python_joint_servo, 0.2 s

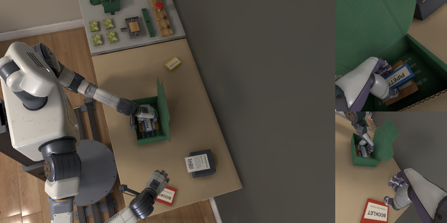R joints -33 51 25 128 77 -56 -29, 377 -325 958, 14 11 -98, 76 63 17, 32, tips 15 24 124, 21 70 125, 4 71 125, -12 71 121, -27 72 110. L joints 11 12 -47 104 -8 -75 43, 456 13 811, 0 0 -100, -99 13 0, 45, tips 15 -15 124, 21 -76 125, 4 -75 125, -12 -75 122, -27 -73 109. Torso joints 781. Base. Camera 258 -514 2268, 20 34 -92, 94 -35 8
right.servo_j([-0.584, 0.884, 0.433, 2.233, 1.339, -0.971, -0.512])
right.gripper.move(0.032)
right.move_thumb(0.015, 0.024, 0.124)
right.move_index(0.021, 0.070, 0.125)
right.move_middle(0.004, 0.071, 0.125)
right.move_ring(-0.012, 0.071, 0.121)
right.move_little(-0.027, 0.072, 0.110)
left.servo_j([0.191, 0.210, -0.827, 1.822, -0.143, -1.307, 0.751])
left.gripper.move(0.045)
left.move_thumb(0.015, -0.015, 0.124)
left.move_index(0.021, -0.076, 0.125)
left.move_middle(0.004, -0.075, 0.125)
left.move_ring(-0.012, -0.075, 0.122)
left.move_little(-0.027, -0.073, 0.109)
torso.move(0.781)
base.move(0.000, 0.000, 0.000)

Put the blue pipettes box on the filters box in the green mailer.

right.move_little(-0.027, 0.073, 0.110)
left.gripper.move(0.057)
left.move_thumb(0.015, -0.011, 0.124)
left.move_index(0.021, -0.083, 0.125)
left.move_middle(0.004, -0.083, 0.125)
left.move_ring(-0.012, -0.082, 0.122)
left.move_little(-0.026, -0.081, 0.109)
